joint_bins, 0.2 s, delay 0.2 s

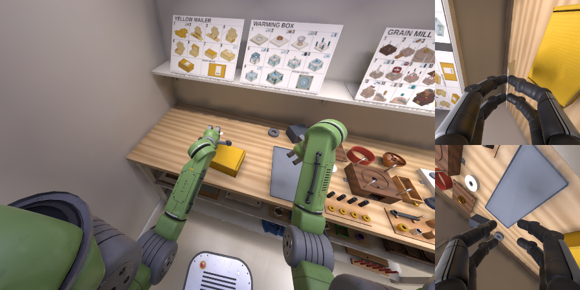R joints 5 -15 76 74 42 -135 -84, 554 -267 242, 46 -19 -87, -47 78 -42, 34, tips 18 -25 147, 18 25 147, -18 25 147, -18 -25 147. L joints -14 -38 83 72 3 -66 33, 619 124 241, 88 0 -47, -47 0 -88, 0, tips 18 7 146, 18 -7 147, -18 -7 146, -18 6 146. Torso joints 752. Base. Head 10 48. Camera 106 23 738, 66 11 -74, 18 -98 1

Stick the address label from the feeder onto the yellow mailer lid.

127 127 129 129 128 127 129 68 128 128 128 128 128 128 128 128 128 128 128 128 129 126 128 130 129 128 127 0 128 128 128 128 128 128 128 128 128 128 128 128 128 128 128 128 128 128
